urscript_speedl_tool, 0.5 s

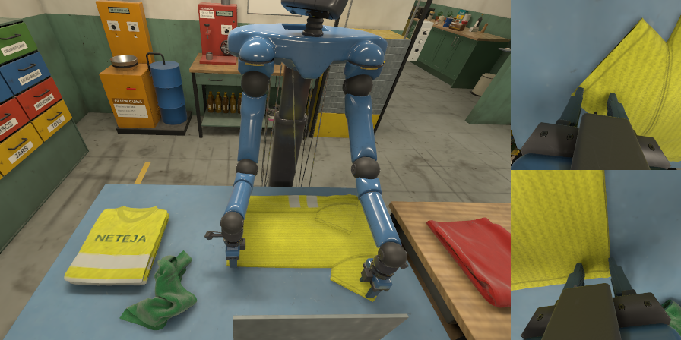R -46 873 490, 0 100 0, 4 0 -100, 47. L 450 875 389, 0 100 0, -4 0 100, 46. Base. Camera 1690, 3 65 76, 100 -5 0

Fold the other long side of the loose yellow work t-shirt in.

speedl(in_tool([0.000, -0.002, 0.006, 0.00, 0.00, 0.00]), a=5) # right
rq_move(129) # right
speedl(in_tool([0.000, -0.001, 0.005, 0.00, 0.00, 0.00]), a=5) # left
rq_move(130) # left
set_base([0.000, 0.000, 0.000])
